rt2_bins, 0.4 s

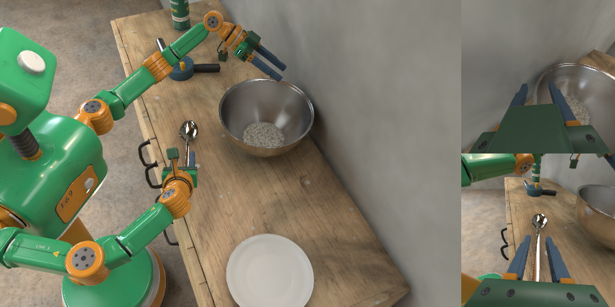R 293 225 67, -38 80 -46, 90 43 0, 32. L 441 536 163, 86 4 -50, 10 -99 10, 44. Camera 650 -280 878, -24 55 -80, 92 40 0

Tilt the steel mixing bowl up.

0 127 132 113 128 128 130 154 132 128 104 126 127 128 115
